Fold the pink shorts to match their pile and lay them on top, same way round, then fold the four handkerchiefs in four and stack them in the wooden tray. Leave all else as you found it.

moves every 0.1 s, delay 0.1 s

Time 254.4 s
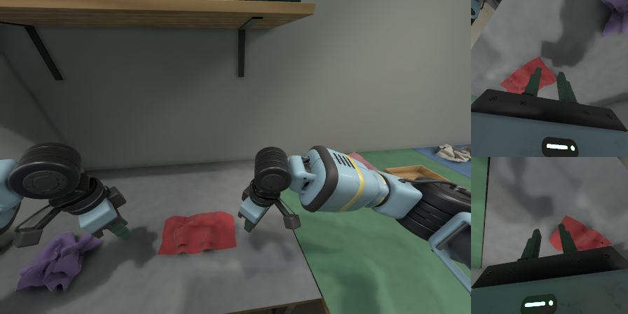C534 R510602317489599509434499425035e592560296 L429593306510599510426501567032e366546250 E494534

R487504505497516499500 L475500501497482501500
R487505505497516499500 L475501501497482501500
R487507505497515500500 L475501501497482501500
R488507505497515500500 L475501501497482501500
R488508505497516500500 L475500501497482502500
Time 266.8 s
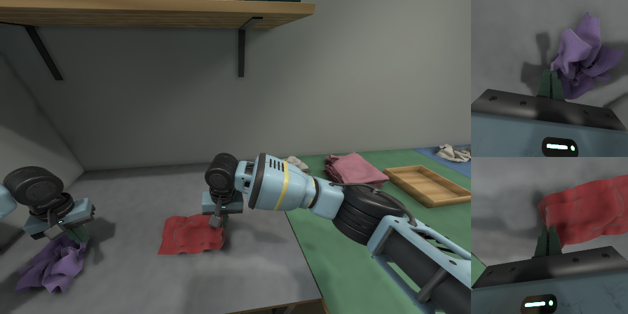C534 R488612323496600500401496490002e564566300 L388613312497600498414496449002e361551240 E494534

R494477499500500499500 L501476496500507499500
R494477499500500498500 L501476496500507499500
R494477498 L501476496500507499500
R493477498500500499500 L501476496500507498500
R495479498 L501477497501507499500
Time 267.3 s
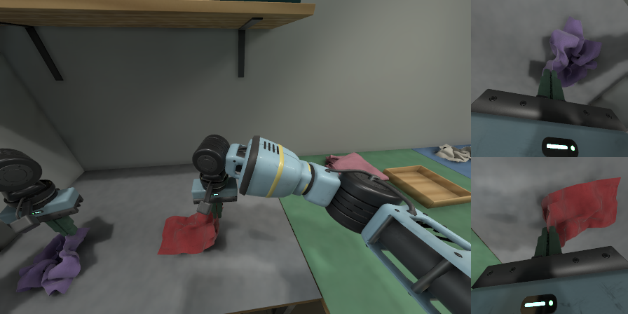C534 R484599322498600500401498490002e559559302 L389600309498600499408498460002e360548238 E494534

R495481498500500499500e494481502 L500480497501506499500e499491497
R496485499e496479502 L500485498500505499500
R497488499e498485501 L500488498
R499494499e497493501 L501494499500502500500
L501498500500501500500
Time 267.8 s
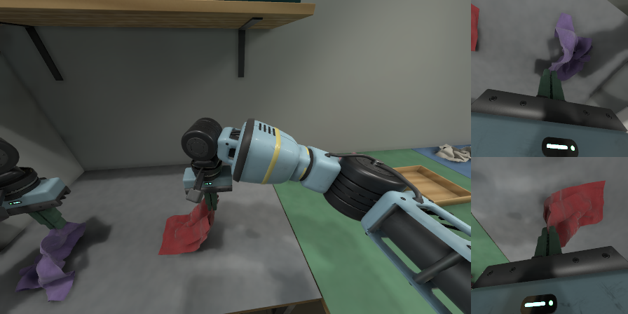C534 R482590321500600500401500490002e556550302 L389590308500600500405500470002e359544236 E494534

hold
hold
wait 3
R497495500 L500494500500503500500
R494489500 L500488499500506500500
R491484500e492484499 L500482498500509500500
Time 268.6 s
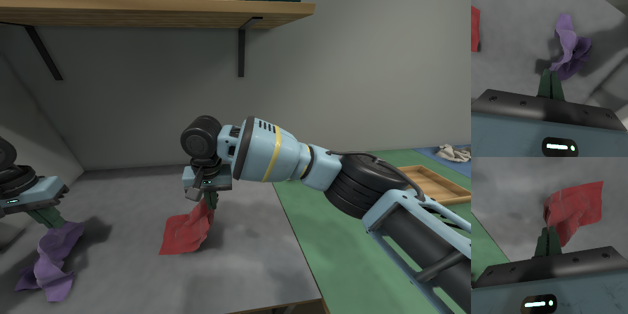C534 R481589321499600500401499490002e555549302 L389588308500600500404500472002e359544236 E494534

R491481500e492476499 L500478497500511500500
R492479501 L500475497500512500500
R493479500 L500474497500513500500
R494479501 L501474497499514500500
R495479501e494480497 L501474496499514500500
